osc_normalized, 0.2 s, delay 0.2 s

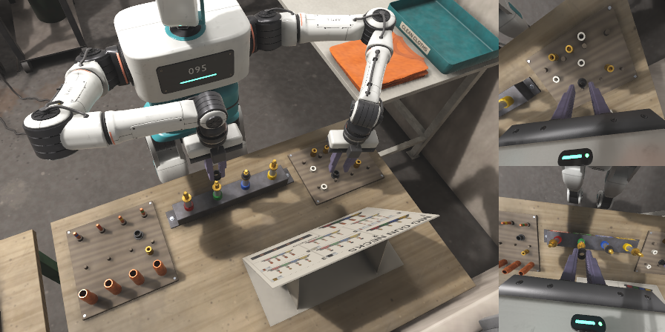R 365 -31 166, 0 0 -100, 0 100 0, 19. L 414 348 53, 0 -1 -100, 32 95 -1, 35. Base. Camera 831 -149 991, -47 22 -85, 37 93 3

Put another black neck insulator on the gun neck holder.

[0.000, -0.007, -0.069, 0.000, 0.000, 0.000, 0.99, 0.000, 0.000, 0.000, 0.000, 0.000, 0.000, 0.46, 0.000, 0.000, 0.000]
